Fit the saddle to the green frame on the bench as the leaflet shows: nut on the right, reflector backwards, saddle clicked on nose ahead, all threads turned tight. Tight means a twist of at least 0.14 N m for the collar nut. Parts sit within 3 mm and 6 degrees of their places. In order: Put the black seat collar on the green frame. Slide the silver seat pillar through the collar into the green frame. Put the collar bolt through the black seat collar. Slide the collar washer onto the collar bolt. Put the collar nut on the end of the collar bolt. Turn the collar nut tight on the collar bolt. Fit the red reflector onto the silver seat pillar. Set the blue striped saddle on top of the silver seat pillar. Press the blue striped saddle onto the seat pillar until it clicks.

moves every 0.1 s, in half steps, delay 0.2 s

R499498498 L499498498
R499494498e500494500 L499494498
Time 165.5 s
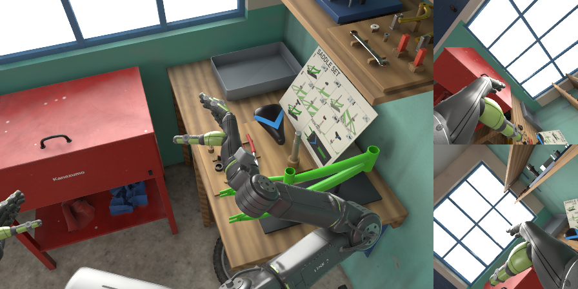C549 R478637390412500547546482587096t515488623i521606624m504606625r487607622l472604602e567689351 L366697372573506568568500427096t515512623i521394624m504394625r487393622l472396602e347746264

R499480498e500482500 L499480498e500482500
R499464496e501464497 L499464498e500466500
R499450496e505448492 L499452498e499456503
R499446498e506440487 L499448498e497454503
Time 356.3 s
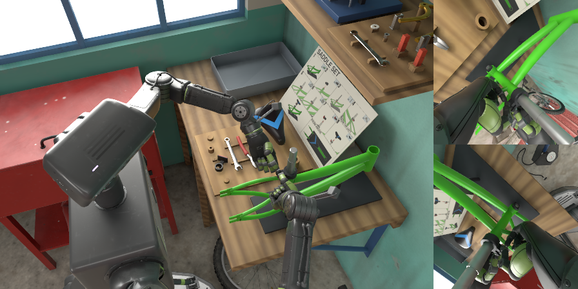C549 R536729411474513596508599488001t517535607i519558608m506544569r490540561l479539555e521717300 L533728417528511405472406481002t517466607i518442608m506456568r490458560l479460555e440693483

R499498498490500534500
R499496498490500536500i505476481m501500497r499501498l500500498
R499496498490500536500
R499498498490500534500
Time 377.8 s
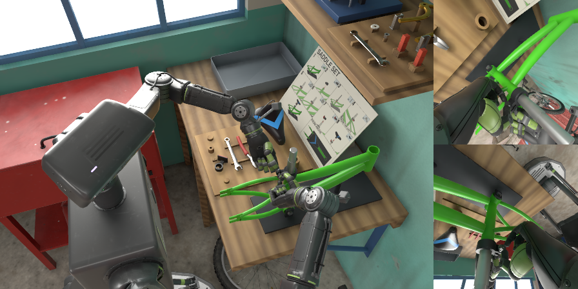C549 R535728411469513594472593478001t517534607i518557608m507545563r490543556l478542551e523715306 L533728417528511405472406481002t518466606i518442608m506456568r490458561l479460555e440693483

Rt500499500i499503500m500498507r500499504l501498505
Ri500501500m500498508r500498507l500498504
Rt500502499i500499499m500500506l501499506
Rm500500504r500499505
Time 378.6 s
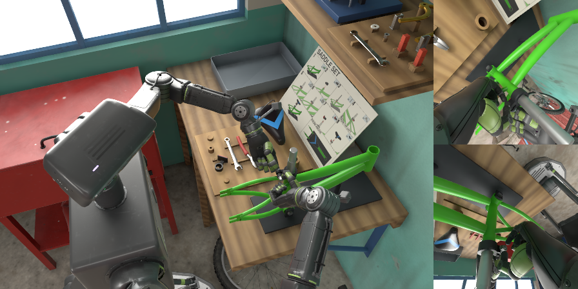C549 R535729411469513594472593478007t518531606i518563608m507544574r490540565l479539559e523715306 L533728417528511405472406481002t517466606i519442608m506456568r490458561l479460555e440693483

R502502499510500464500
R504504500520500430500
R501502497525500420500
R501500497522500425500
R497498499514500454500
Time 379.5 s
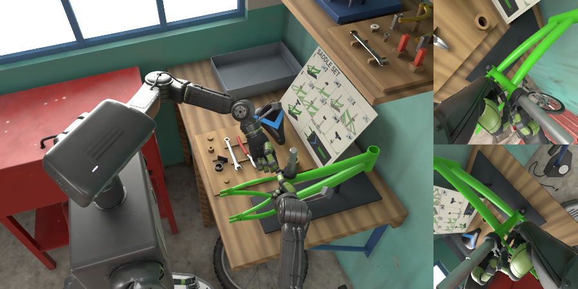C549 R536730411477513596533594495007t518531606i518563608m507544574r490540566l479539559e520719296 L533728417528511405472406481002t517466606i519442607m506456568r490458561l479460555e440693483

hold
hold
R495496498t500505500i501495500
R493494498
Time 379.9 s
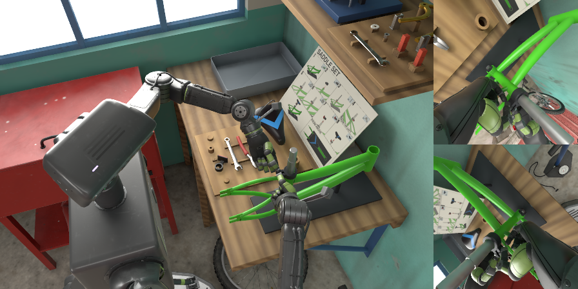C549 R537730411477513596533594495007t518531606i518563608m507544574r490540566l479539559e520719296 L533728417528511405472406481002t517466606i519442607m506456568r490458561l479460555e440693483

R494494500i501495500
R497496499499500503500t500498500i500499499
R497498499497500514500t501507495i502490494m500500499r500500499l500500499
R497496499493500526500t502518489i504481487m500500497r500500497l500500497
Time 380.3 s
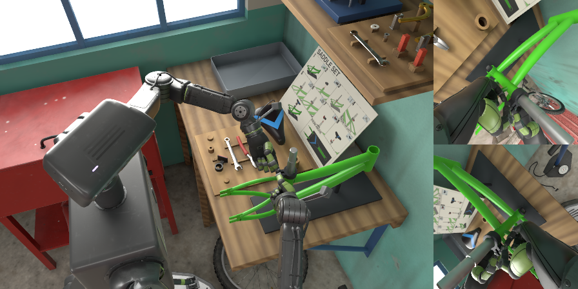C549 R536729412477513596532594495002t518534606i519559609m507544574r490540566l479539559e520719296 L533728417528511405472406481002t517466606i519442607m506456568r490458561l479460555e440693483

R497496499491500531500t503525483i505476482
R499496498491500531500m500500497r500500497
R499498496491500531500t504527481i505475481m500500497r500500497l501501498
R497498497491500531500m500500497l501501498e508486516 Li500504499
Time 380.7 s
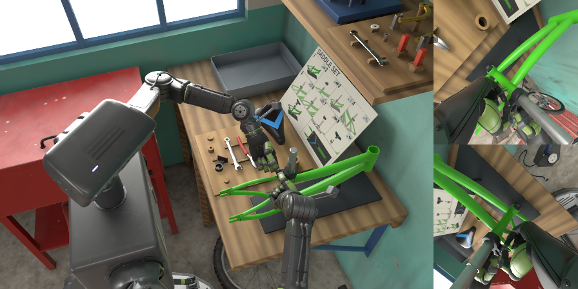C549 R536729412475513596515598490002t517534606i519558608m507544572r490540563l478539557e521718298 L533728417528511405472406481002t518466606i518442608m506456568r490458561l479460555e440693483

R497498499492500524500m500500497r500500497l501501498
R499498498495500515500i506474479m500500497r500501497l500500498
R497498499498500511500 Lt500497499i501504498
R497498499498500511500t507526480m500500497r500501497l500500498 Lm500500499r499500499l500500499
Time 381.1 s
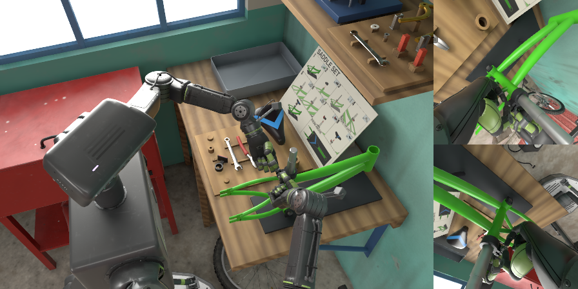C549 R536729411472514595494599484002t515535607i519559609m507544567r490540560l479541554e522715302 L533728417528511405472406481002t518466606i518443608m506456568r490458561l479460555e440693483

R497498497496500512500 Lt500496499i501505497r499500498
R499498498496500512500m500500497r500501498l500501498 Lm500499498l500499498
R499498498495500519500 Lt500495498m500499498r500499498l500499498
R500498500491500527500 Lm500500497r500499498l500499498
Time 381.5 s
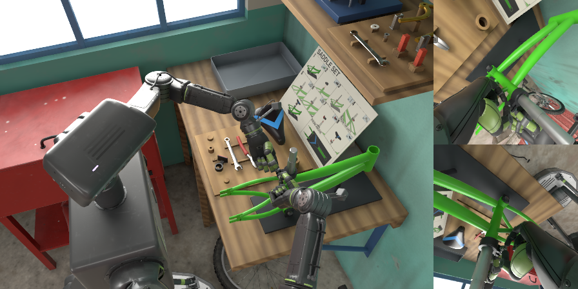C549 R535729411471513595485597482002t516534607i518558609m507544564r490541557l478541552e523715303 L533728417528511405472406481002t518466606i518442608m506456566r490458559l478459554e440693483

R500498500491500531500 Li501506497m500500498r500499498
R499498498491500531500i506475480m500501499r500501499 Lm500500498r500499498l500500499
R499496498494500524500
R500496500497500514500 Lt500497499i501505497
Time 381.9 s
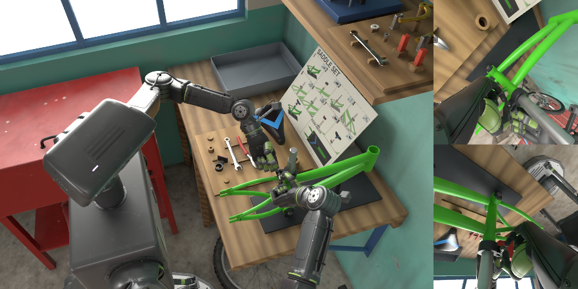C549 R535729411469512594467591477001t515534607i518558608m507544563r490542556l478541551e523714307 L533728417528511405472406481002t517466606i518442608m506456564r490457557l478458552e440693483

R500496500498500511500 Ll501500500
R500496500497500510500 Lt500496499
R502498499497502510500 Li501506497
R502498499496502512500
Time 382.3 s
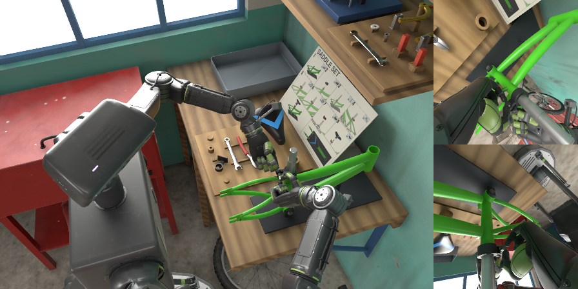C549 R535728411467511594455585474001t515535607i518558608m507545562r490543556l478541551e523714310 L533728417528511405472406481002t517466606i518442608m507455563r490457556l478458551e440693483

R503498501495500519500 Lt500496498l500500499
R503498501492500524500t508527479i506476482
R501498502494500517500
hold
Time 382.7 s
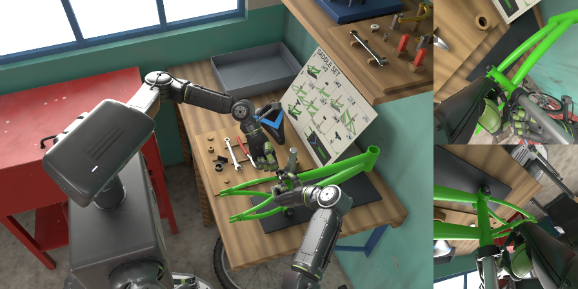C549 R535728411466511593444577471001t514535607i519558608m507545562r490543556l478541551e523713313 L533728417528511405472406481002t517466606i518442608m507455563r490457556l478458551e440693483

hold
hold
R502500499500502500500
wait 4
R499498498500500500500
hold
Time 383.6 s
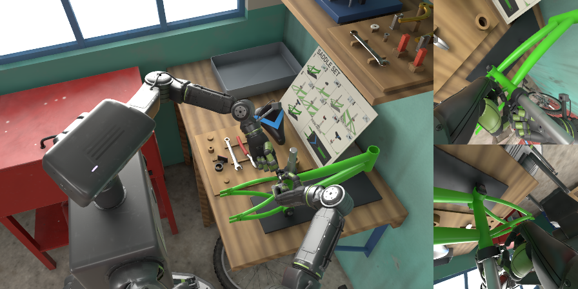C549 R535728411465510593441575470001t515535607i518558608m507545562r490543556l478541551e523713313 L533728417528511405472406481002t517466606i518442608m507455563r490457556l478458551e440693483

Rt509527478
hold
R499498496
hold
hold
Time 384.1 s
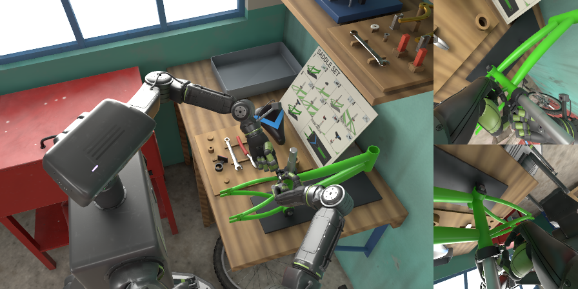C549 R535728411465510593441575470001t516535607i518557608m507545562r490543556l478541551e523713313 L533728417528511405472406481002t517466606i518442608m507455563r490457556l478458551e440693483

hold
Rt505520486i504483489
Rt502507496i501494497
Rt500499500i500501500 Lt500498499i501505497l501500501
Rt500496500i499503500 Lt500498500i501503498m500500502r500501502l501501502
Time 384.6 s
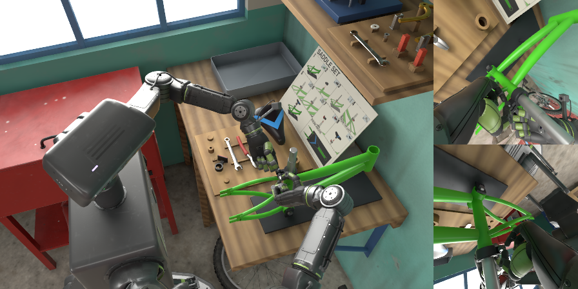C549 R535728411465510593441575470001t517535607i518557608m507545562r490543556l478541551e523713313 L533728417528511405472406481002t517466606i518442608m507455563r490457556l478458551e440693483

Rt500494501i499506500m500500501r500500501 Lm500500503r500501503l501501503
Rt500495500m500499505r500497503l501498503 Lm500500504r500501503
Rt501499499m500499506r500498506l501498505 Lr500501502l500500502
Ri500500499m500500506r500499504l500499504
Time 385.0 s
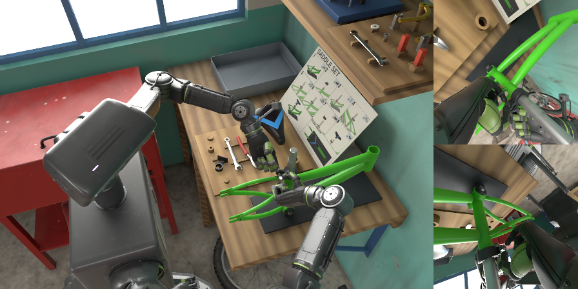C549 R535728411465511593441575470007t517531607i518561608m507545563r490543556l478541551e523713313 L533728417528511405472406481002t517466607i519442608m506456565r490458558l479459553e440693483

Rm499500506r500500503l500500502
Rm499500505r500500502l500500502
Rm500499504
Rm500500502r500500502
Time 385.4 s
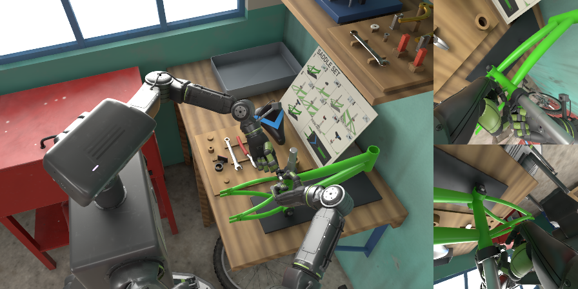C549 R535728411465511593441575470007t518531606i518563608m506544571r490541561l478540556e523713313 L533728417528511405472406481002t517466607i519442608m506456567r490459560l478459554e440693483

Rm500500502r500500502l500500502
Rr500500502
Rr500500502
R499498498503500490500r500500502l501500501
R503502501514500454500
R506506500525500420500
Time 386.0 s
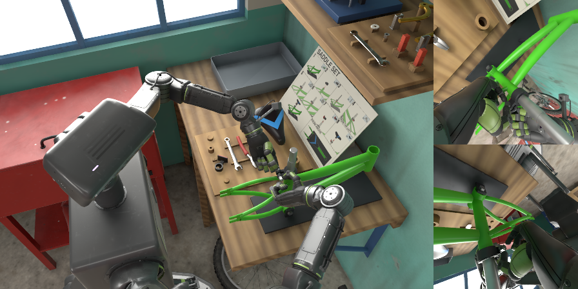C549 R535728411465511593442576470007t518531606i518563608m506543574r490540565l478539559e523713313 L533728417528511405472406481002t517466607i519442608m506456567r490459560l478459554e440693483

R504504499529500403500
R501502497528500401500
R499500496529502403500
R499500496526502413500
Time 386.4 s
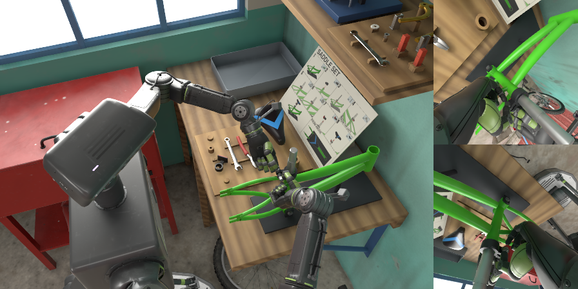C549 R537730411473514595506599487007t518531606i518563608m506543574r490540566l479539559e522717300 L533728417528511405472406481002t517466607i519442608m506456567r490459560l478459554e440693483

R497498497516500447500
hold
hold
hold
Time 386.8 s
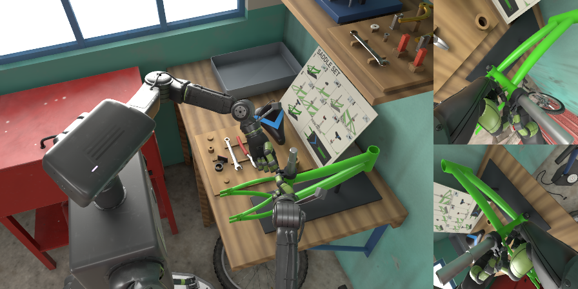C549 R537730411479512597546589499007t518531606i518563608m506543574r490540566l479539559e518721294 L533728417528511405472406481002t517466607i519442608m506456567r490459560l478459554e440693483

R499498498
hold
hold
R496496500t500505500i501495500 Lt501498499m500501501r500500501
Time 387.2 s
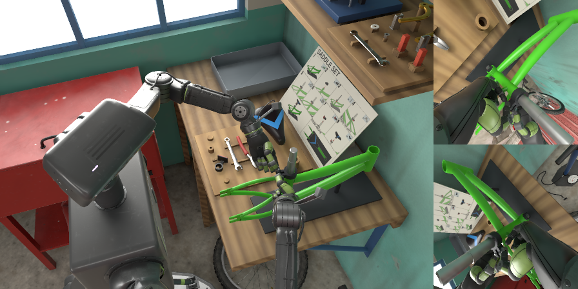C549 R537730411479512597546589499007t518531606i518563608m506543574r490540566l479539559e518721294 L533728417528511405472406481002t517466607i519442608m506456567r490459560l478459554e440693483

R494496500e504494500
R494496500
R497498499501500502500t500498500i499500500
R497498499497500514500t501508495i502491495m500500498r500500499l500500499
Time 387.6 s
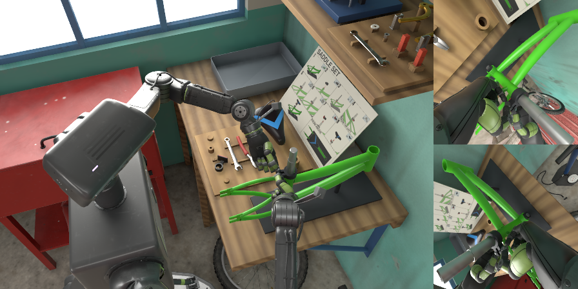C549 R536729412479512597546589499003t518534607i519559608m506543574r490540566l479539559e519721294 L533728417528511405472406481002t517466607i519442608m507456568r490459560l478459554e440693483

R497498497493500526500t502518489i504482488m500500497r500500497l500500497
R499498496491500531500t503525483i505477482m500500497
R499498496491500531500m500500497r500500497
R499498496491500531500t504526482i505476482m500500497r500500497l501501498
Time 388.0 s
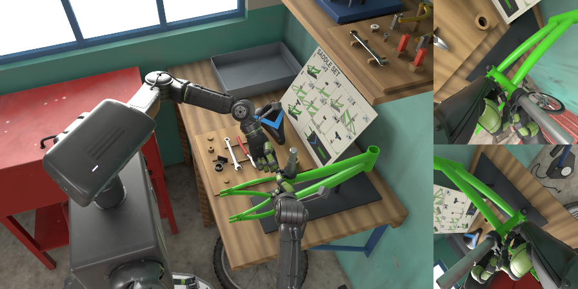C549 R536729412477513597530595495001t517534606i519558607m506544572r490540564l479539557e520719296 L533728417528511405472406481002t517466606i519442608m507457568r490459561l478459554e440693483

R499498496489500532500m500500497l501501498
R499500496490500534500t505526481m500500497r500500497l501501498
R497500497491498531500t506526480m500500497r500500497l500500498
R497500497492498524500
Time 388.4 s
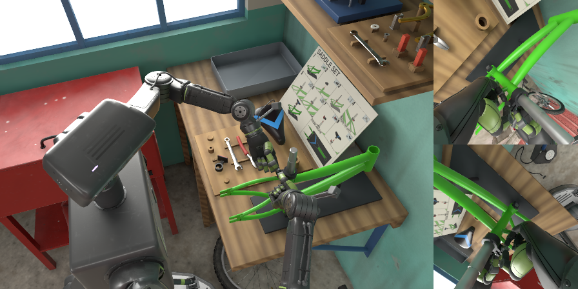C549 R536729412474513596507599488001t515535607i519558608m506544568r490540561l479540555e522717300 L533728417528511405472406481002t517466606i519442608m507457568r490459561l478459554e440693483

R497500497496500517500i505476480m500500497r500501497l500500498 Lt501497499i500504498m500500499r500500499
R497500497497500514500 Lt501496499m500499498l501500499
R495500498496500512500 Li501505497r500499498
R495500498496500512500t509527479m500501498r499501499l500501499 Lt502495498m500500497r500499498l500499498
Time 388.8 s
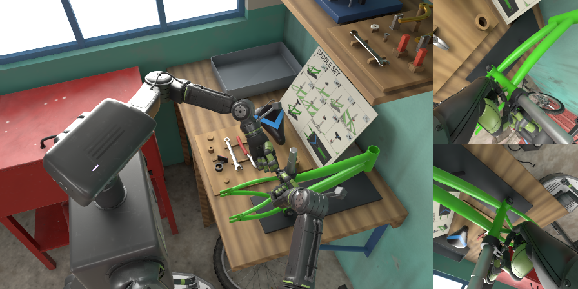C549 R536729412472513595494599485001t514534607i519558608m506544565r491541558l479540553e522716302 L533728417528511405472406481002t517466606i518442608m507456568r490459560l478459554e440693483

R495500498494500513500 Lm500500497r500499497
R496500495493500520500 Ll500499498
R496500495492500529500r500501499 Lm500499498
R496500495490500534500
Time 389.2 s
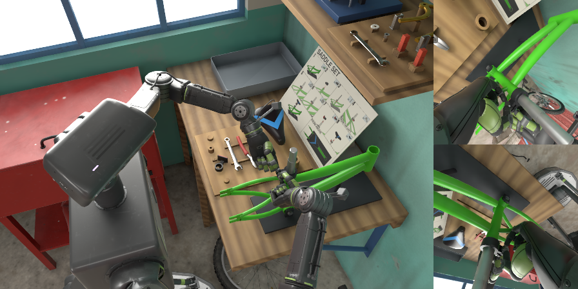C549 R536729412471513595485597482002t513534607i519558608m506545563r490542556l478541551e522716304 L533728417528511405472406481003t518466606i519442608m507456564r490458557l478458552e440693483

R496498495490498534500
R494500496493498526500
R494500496494500517500
R494498496496500512500
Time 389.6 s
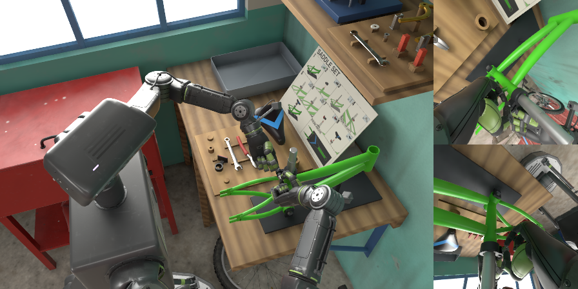C549 R536728412468511594462589476002t512534607i519558609m506545563r490543556l478541551e523714309 L533728418528511405472406481003t518467606i519442608m507455563r490458557l478458551e440692483

R494498496496500512500
R494498496496500512500t512527479i505476481
R494498496496500512500
R494498496493498520500
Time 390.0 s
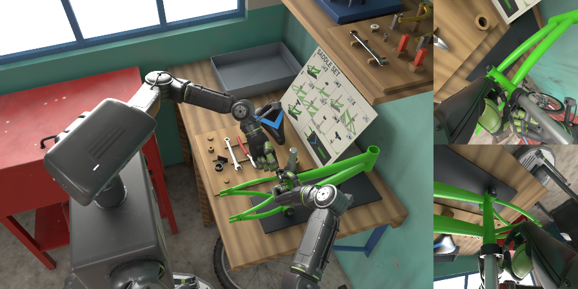C549 R536728412468511594454585474002t511535607i519558609m506545563r490543556l478541551e523714311 L533728418528511405472406481003t518467606i519442608m507455563r490458557l478458551e440692483

R494498496491498527500
R492498497495500519500
R492496495
Rt507526481i505480483
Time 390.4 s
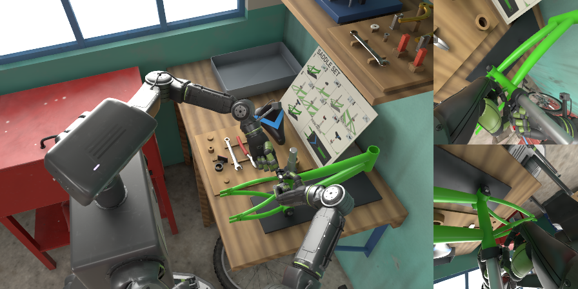C549 R537729412466510594442576471000t517535607i519556608m506545563r490543556l478541551e523713313 L533728418528511405472406481003t518467606i519442608m507455563r490458557l478458551e440692483

hold
hold
Rt501521485i505479484
hold
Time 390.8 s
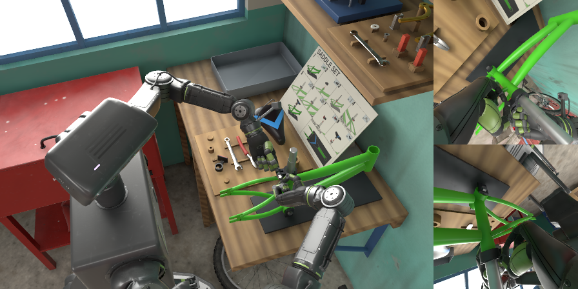C549 R535728411465510593441575470000t521542603i519552605m506545563r490543556l478541551e522714314 L533728418528511405472406481003t518467606i519442608m507455563r490458557l478458551e440692483

hold
Rt502522483i505478482
R498498501500500500500i506477482
R499498498 Lt500497499i500503499
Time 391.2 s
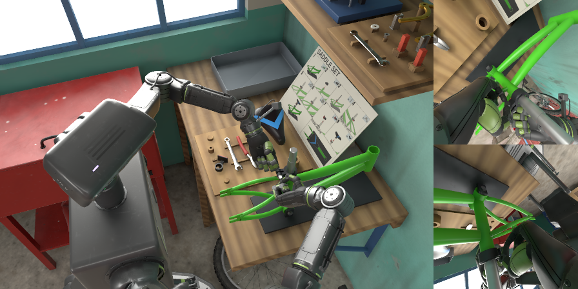C549 R536728411466510593441575470000t520542604i519552606m506545563r490543556l478541551e522713313 L533728418528511405472406481003t518466606i519442607m507455563r490458557l478458551e440693483

R501498491t502523482 Lt500499500i500501500
R504498481t502522483i505478482 Lt500502500i500498500
R506498476t500514490i503487489m500500502r500499502l500500501 Lt500504501i500496500
R504498477t498499499i500502497m500499508r500498506l501499503 L497498499t500504500
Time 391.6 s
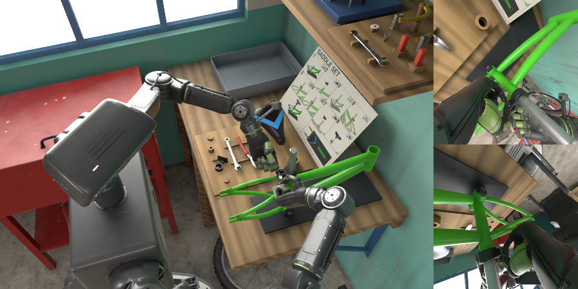C549 R536728409466510593441575470000t520542605i519551607m506545563r490543556l478541551e523714312 L533728417528511405472406481003t518467606i519442608m507455563r490458557l478458551e440693483

Rt498489501i499511500m500499507l500498505 L495498508t500502500i500497500m500500501r500500501l500500501
Ri498511501m500500509 L492498518t500500499m500501505r500501502l500502503
Rt499490503m500500505r500500502 L491496521m500501506r500502506l500501503
Rt499496501r500500502l500500502 L494498517i499499500m500500506r500500504l501502505
